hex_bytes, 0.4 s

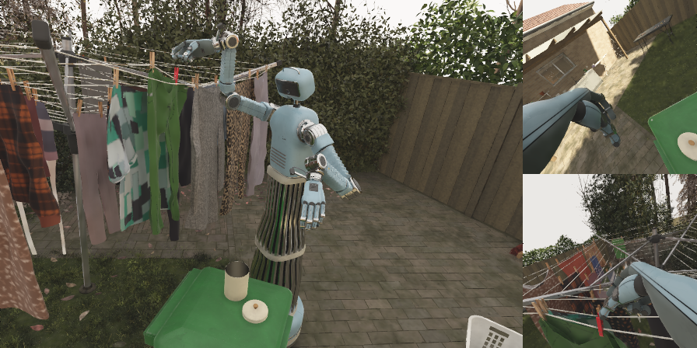R -342 85 1390, -22 55 -81, -97 0 26, 13, tips 17 63 127, 16 115 127, 7 69 82, -9 63 72, -20 61 63. L 219 608 977, 0 100 0, 13 0 99, 39, tips 16 -62 127, 25 -117 127, 7 -117 128, -11 -118 123, -27 -121 106. Camera 1942, 3 40 92, 100 -8 0

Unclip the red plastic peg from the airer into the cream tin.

7D37F58A27FA7F77F6E47800800800800800800800800800800800800800800800800800800800800800A36800800800800800800800800800800800800800800800
